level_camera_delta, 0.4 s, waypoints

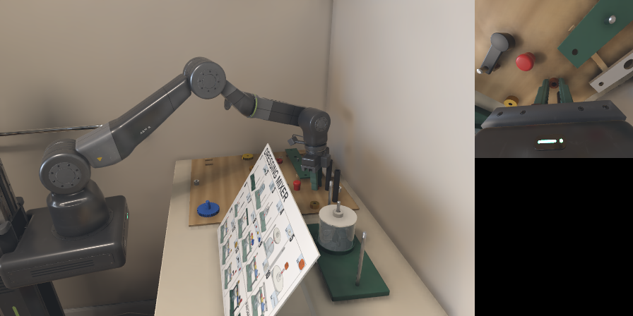R 236 610 1001, 7 100 -4, 60 -1 80, 19. Base. Camera 632, -2 44 90, 100 5 0

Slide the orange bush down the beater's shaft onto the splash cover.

R500490500500500502496 B500500500
